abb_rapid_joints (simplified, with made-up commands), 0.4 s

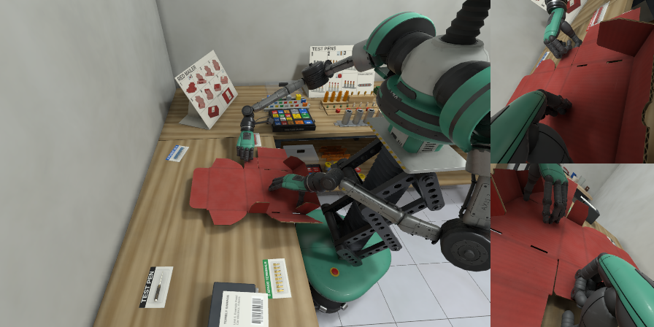R joints 51 36 -68 53 125 -58 -96, 515 -157 8, 3 28 -96, 12 95 28, 5, tips 16 19 107, 19 32 79, 6 44 74, -10 40 67, -21 39 59. L joints 2 31 -40 115 13 -47 3, 384 45 18, 21 0 -98, -71 69 -16, 96, tips 15 10 123, 21 -105 124, 4 -103 126, -13 -107 122, -28 -103 103. Torso joints 342. Base. Camera 565 583 713, -3 -72 -69, -100 5 -1
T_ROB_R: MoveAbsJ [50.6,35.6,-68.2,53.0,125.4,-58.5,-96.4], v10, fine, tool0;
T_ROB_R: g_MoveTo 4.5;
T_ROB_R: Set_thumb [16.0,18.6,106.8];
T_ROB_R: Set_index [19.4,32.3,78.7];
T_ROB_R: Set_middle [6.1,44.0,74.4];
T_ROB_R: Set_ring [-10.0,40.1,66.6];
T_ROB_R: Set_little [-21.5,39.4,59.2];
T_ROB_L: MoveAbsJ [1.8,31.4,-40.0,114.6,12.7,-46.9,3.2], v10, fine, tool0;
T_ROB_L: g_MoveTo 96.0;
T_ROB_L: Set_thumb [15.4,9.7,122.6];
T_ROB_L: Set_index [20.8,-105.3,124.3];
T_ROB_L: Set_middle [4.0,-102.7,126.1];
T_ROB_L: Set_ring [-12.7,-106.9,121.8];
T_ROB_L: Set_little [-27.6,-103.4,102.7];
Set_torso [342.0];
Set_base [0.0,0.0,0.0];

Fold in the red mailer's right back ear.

T_ROB_R: MoveAbsJ [51.2,34.9,-69.2,56.9,122.6,-55.3,-91.6], v80, fine, tool0;
T_ROB_R: g_MoveTo 4.1;
T_ROB_R: Set_thumb [16.0,18.6,106.9];
T_ROB_R: Set_index [19.4,32.4,78.7];
T_ROB_R: Set_ring [-10.2,40.2,66.1];
T_ROB_R: Set_little [-21.1,39.3,59.9];
T_ROB_L: MoveAbsJ [3.9,31.6,-40.5,112.3,16.8,-48.6,2.2], v30, fine, tool0;
T_ROB_L: g_MoveTo 95.0;
T_ROB_L: Set_thumb [13.9,6.5,123.3];
T_ROB_L: Set_index [20.7,-105.0,124.9];
T_ROB_L: Set_middle [4.0,-100.0,126.1];
T_ROB_L: Set_ring [-12.6,-106.3,121.9];
T_ROB_L: Set_little [-27.7,-104.7,102.4];
Set_base [0.1,-0.1,0.0];
